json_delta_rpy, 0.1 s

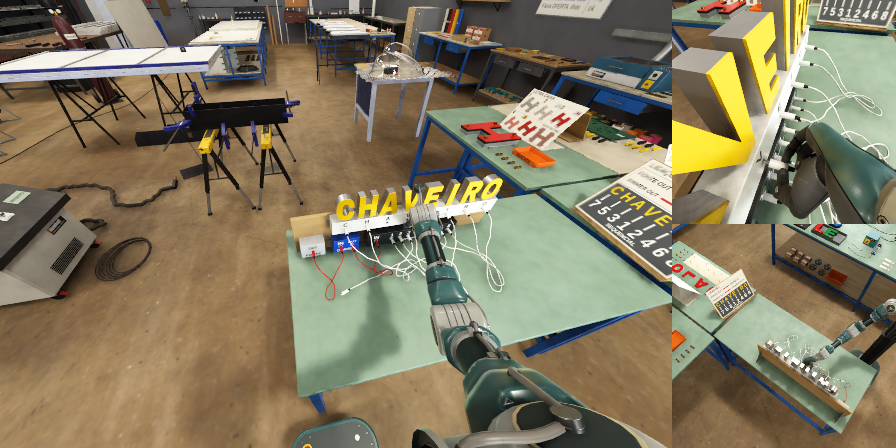R 675 -428 146, 54 24 -81, -1 -96 -29, 1, tips 17 34 107, 19 56 108, 7 45 65, -10 43 57, -21 41 52. Base. Head -11 46. Camera 133 -21 794, 68 -14 -72, -20 -98 0

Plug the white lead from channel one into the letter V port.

{"arm": {"grip": 0.00}}
